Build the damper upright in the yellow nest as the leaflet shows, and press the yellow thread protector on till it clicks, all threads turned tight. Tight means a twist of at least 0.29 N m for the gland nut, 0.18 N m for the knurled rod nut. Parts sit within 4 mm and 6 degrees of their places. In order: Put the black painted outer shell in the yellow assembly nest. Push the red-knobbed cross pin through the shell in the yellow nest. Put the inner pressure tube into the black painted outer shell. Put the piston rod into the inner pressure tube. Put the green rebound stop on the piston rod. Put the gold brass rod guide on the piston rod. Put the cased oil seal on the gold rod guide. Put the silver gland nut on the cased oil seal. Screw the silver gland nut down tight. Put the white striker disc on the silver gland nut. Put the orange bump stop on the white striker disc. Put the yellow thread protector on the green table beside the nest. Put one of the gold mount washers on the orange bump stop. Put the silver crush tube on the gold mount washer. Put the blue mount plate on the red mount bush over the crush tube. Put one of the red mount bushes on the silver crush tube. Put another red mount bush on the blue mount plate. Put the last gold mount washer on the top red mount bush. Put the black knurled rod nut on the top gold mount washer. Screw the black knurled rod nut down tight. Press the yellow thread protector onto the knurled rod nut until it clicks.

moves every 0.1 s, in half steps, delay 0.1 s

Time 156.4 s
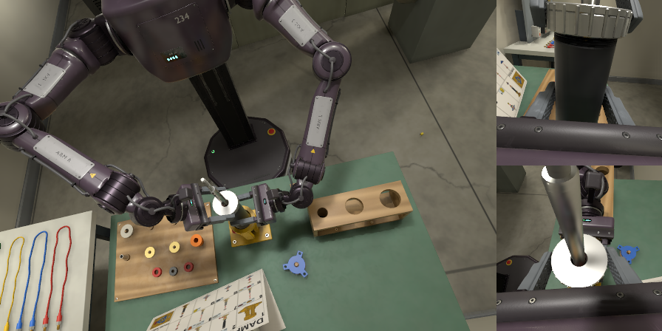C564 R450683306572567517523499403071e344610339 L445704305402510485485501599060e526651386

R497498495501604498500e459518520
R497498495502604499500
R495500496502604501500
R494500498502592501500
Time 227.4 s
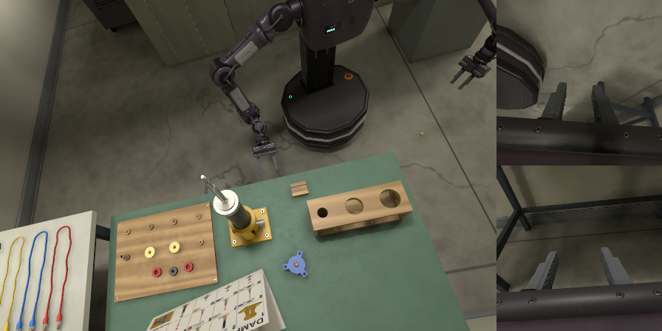C564 R462817382513540410401500485058e430720456 L689820472456587475549500413034e674713531

R499532502e498532501 L500530500e500532500
R499524502e493526502 L500522500e501526502
R500516500e495518503 L499514502e501518502
R500508500 L499508502
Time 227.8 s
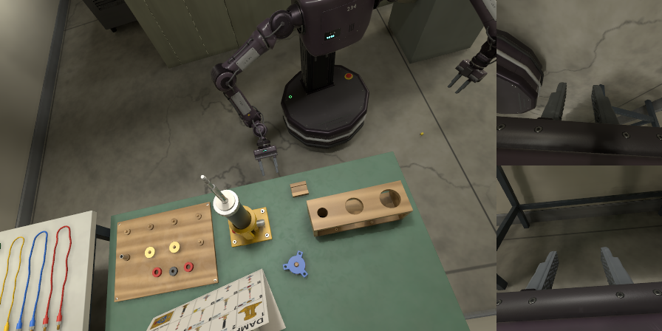C564 R463824382513540409401500485058e429727456 L689827472457587475549500413034e675720531

L498502501
hold
hold
R499500502
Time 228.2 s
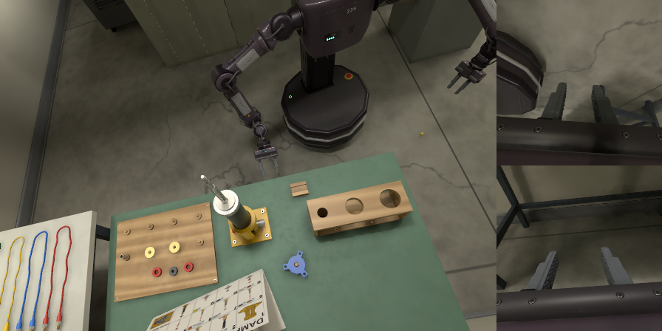C564 R463825382513540409401500485058e429728457 L689828472457587475549500413034e675721531

R499504502e498504499 L500502500e500508500
R499510502e498508501 L500508500
R500516500e500516500 L498516501e501518498
R498522499e500522500 L498522501e501524498
